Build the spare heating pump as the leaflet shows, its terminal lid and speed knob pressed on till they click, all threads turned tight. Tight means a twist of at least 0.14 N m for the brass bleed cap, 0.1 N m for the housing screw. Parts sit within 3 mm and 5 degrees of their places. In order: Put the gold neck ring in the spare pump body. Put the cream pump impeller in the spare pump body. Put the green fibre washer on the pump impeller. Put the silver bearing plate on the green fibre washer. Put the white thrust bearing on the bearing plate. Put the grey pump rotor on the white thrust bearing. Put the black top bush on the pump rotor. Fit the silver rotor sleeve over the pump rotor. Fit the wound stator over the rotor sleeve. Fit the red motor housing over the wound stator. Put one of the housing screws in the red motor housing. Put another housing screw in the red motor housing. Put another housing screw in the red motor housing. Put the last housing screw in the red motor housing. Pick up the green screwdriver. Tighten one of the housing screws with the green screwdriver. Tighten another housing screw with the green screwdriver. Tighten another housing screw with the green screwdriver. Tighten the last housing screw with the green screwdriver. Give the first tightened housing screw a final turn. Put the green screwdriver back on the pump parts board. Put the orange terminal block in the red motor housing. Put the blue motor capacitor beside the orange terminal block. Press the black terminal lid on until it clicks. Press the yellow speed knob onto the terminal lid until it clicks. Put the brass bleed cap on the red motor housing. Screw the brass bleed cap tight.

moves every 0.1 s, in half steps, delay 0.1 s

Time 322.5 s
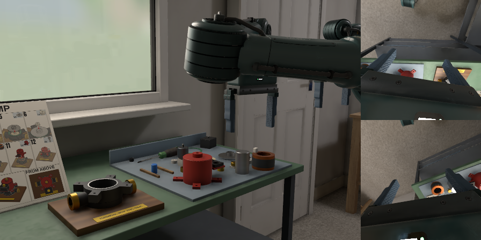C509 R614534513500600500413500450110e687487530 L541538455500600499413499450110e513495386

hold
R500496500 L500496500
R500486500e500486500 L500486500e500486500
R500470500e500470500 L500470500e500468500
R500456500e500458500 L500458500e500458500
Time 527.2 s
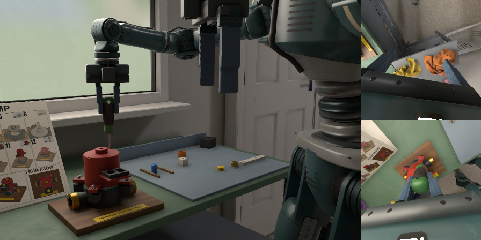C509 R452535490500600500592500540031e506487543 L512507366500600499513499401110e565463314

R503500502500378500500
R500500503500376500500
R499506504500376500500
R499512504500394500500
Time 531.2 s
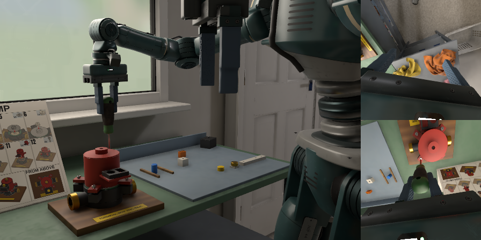C509 R451535491501600501434501425031e506494540 L512507366501600500513499401110e565463314

R500500497500376500500
R501500498500376500500e497484505
R502498497500378500500
R502500497500378500500
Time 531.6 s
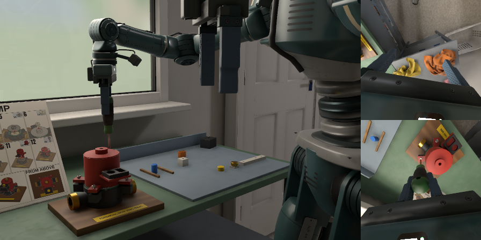C509 R451535490500600500518500402031e506491540 L512507366501600500513499401110e565463314

R502500497500376500500
R502500497500376500500
R504500498500378500500e500484507
R503498500500376500500
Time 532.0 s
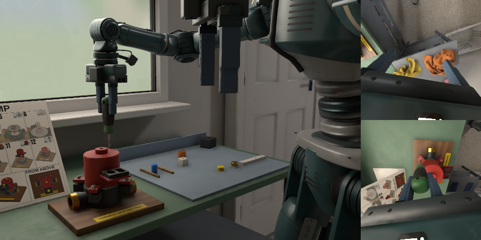C509 R451535490500600500588500453031e505489541 L512507366501600500513499401110e565463314

R504498501500376500500
R504500501500376500500
R503500502500376500500
R503498502500376500500
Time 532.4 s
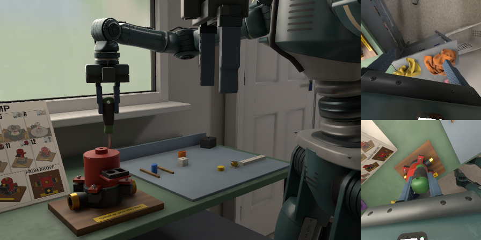C509 R452535490500600500592500540031e505487543 L512507366500600500513499401110e565463314

R503500502500378500500
R500500503500378500500e499486504
R499506504500378500500
R499510504500392500500
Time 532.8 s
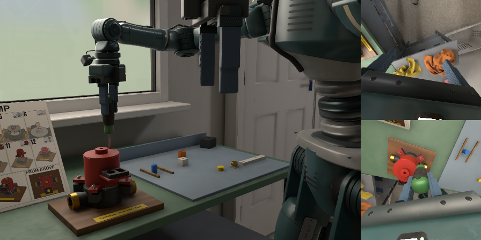C509 R453535490501600500526500596031e506485543 L512507366501600500513499401110e565463314

R500510500500476500500
R501504498500568500500
R500504497500614500500
R500502497500624500500e500506497
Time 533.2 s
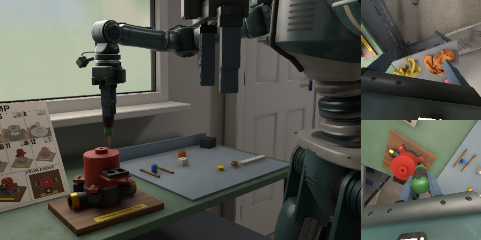C509 R453537490501600499528500596031e506485544 L512507366500600500513499401110e565463314

R500502497500624500500
R498502499500622500500
R497502498500622500500
R496502499501624498500
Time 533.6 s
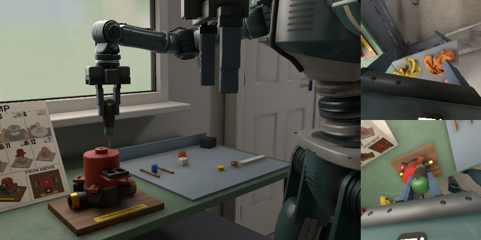C509 R452537490500600499593500538031e506487543 L512507366501600500513499401110e565463314

R496502499501622498500e497506493
R497502500500622500500
R497502500500622500500
R496502502500624500500
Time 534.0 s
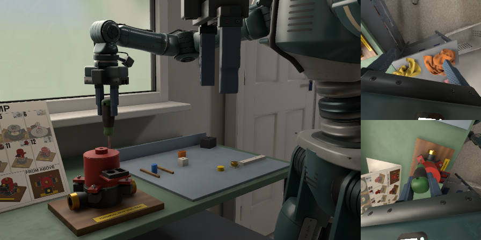C509 R452537489500600500587500451031e505489542 L512507366500600500513499401110e565463314

R498502503500624500500
R498502503500622500500e502508497
R498502503500622500500
R499502504500624500500
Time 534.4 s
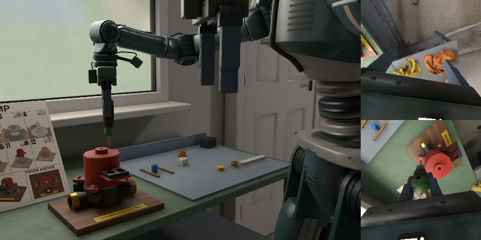C509 R451537490500600500516500401031e506491541 L512507366500600500513499401110e565463314

R500502503500624500500
R500502503500624500500e502512497
R502502504500622500500
R502502504500622500500
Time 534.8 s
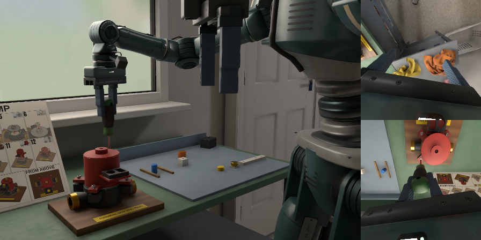C509 R451537491501600500433501426031e506494540 L512507366501600500513499401110e565463314

R503502502500624500500
R503502502500624500500e503516495
R503502500500622500500
R503502500500614500500
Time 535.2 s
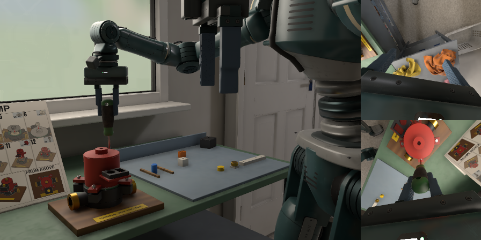C509 R452537491501600500400501507031e507498539 L512507366500600500513499401110e565463314

R503502500500574500500
hold
R500502500
hold
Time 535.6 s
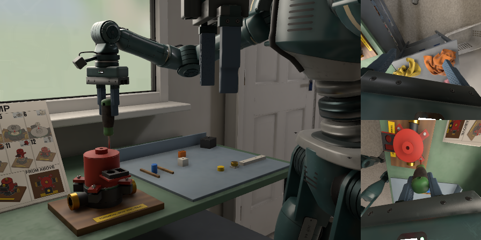C509 R452537491501600499413501549031e508500538 L512507366500600500513499401110e565463314

R500500500
R500492500
R501482498502492501500
R510470497502454501500
R519464494500410500500e494456523
R524462490501388498500e493432534
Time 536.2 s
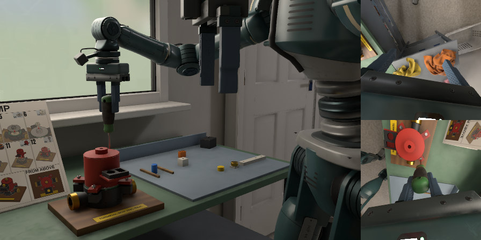C509 R453534491501600500407500536031e507499538 L512507366501600500513499401110e565463314

R524462490501386498500e493438527
R523462485500386500500e494452515
R518462481500386500500e492462504
R516464477500386500500e489470495
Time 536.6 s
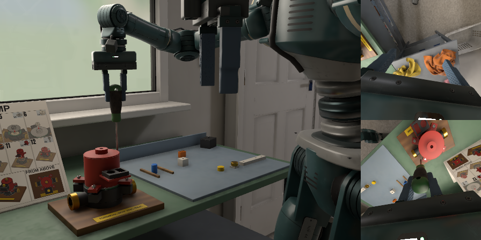C509 R458526488500600501410501456031e506487543 L512507366501600499513499401110e565463314

R514466473501384498500e491468496
R511466471500384500500e487460491
R508466469500386500500e486468485
R507470466500386500500e485478480
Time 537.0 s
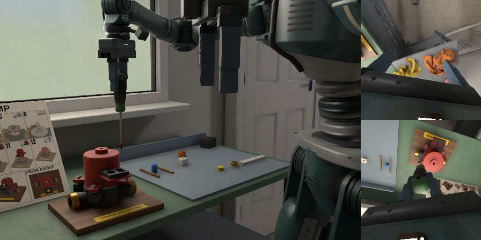C509 R461518483500600501473501404031e504479543 L512507366501600499513499401110e565463314

R505474465500386500500
R501476461500386500500e484474474
R497480459502386501500e482464470
R494488457502384501500e483472468
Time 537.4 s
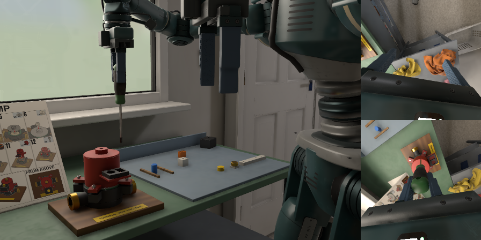C509 R462513476499600500553500415031e501475538 L512507366500600499513499401110e565463314

R491498457500384500500
R486506458500384500500
R482516463500384500500
R480524469502386501500
